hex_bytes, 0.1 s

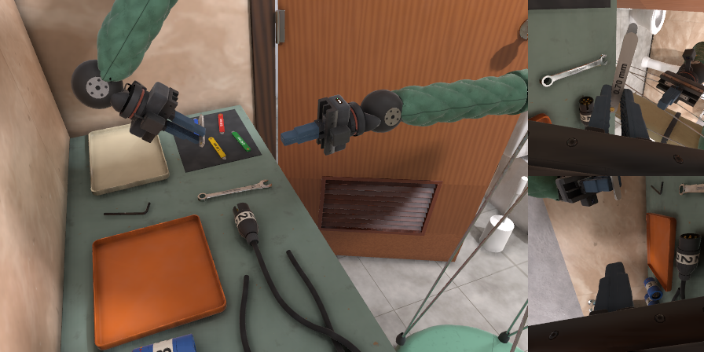R 36 441 647, -94 7 -33, 4 99 11, 0. L -152 456 693, 77 62 13, 63 -78 0, 13. Camera 612, -2 64 77, 100 3 0

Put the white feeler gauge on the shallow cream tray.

7FF800800800800800FFF87B74E7C98D87DD7F5EA2
